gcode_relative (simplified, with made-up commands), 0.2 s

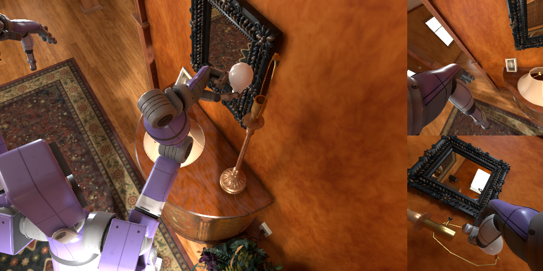R 396 -402 688, 20 -96 -18, 98 21 0, 12, tips 15 28 124, 15 67 125, 6 45 63, -10 42 56. L 447 193 635, 0 0 -100, -100 0 0, 96, tips 15 12 123, 21 -106 124, 4 -106 125, -13 -107 122. Camera -82 -401 1246, 50 8 -87, 20 -98 3

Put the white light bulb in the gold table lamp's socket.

T1 G91 G1 X3.2 Y-14.8 Z-1.7 A-0.4 B0.0 C0.0 S0.0
T2 G91 G1 X0.0 Y0.1 Z0.0
